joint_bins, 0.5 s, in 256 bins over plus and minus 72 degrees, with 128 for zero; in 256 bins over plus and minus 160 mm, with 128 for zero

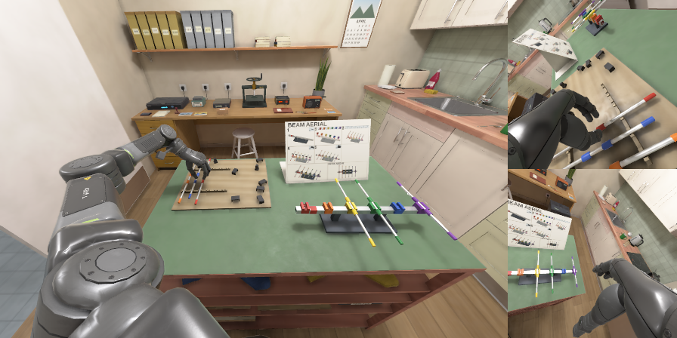R joints 130 28 -72 81 -92 109 -128, 444 -130 520, 0 0 -100, 100 0 0, 96, tips 15 -12 123, 21 106 124, 4 106 125, -13 107 122, -28 104 102. L joints 57 81 -60 52 126 -79 -87, 385 623 65, 0 0 -100, -63 77 0, 20, tips 15 -29 125, 24 -64 125, 6 -64 125, -10 -40 67, -22 -39 60. Torso joints 311. Base. Head 38 36. Camera 74 57 556, 62 50 -61, 62 -79 -2

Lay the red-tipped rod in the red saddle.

128 128 128 128 128 128 128 255 128 128 128 128 128 128 128 128 128 128 128 128 128 128 128 124 127 128 127 130 131 126 55 128 128 128 128 128 128 128 128 128 128 128 128 128 128 128 128 128 128 128 128 128
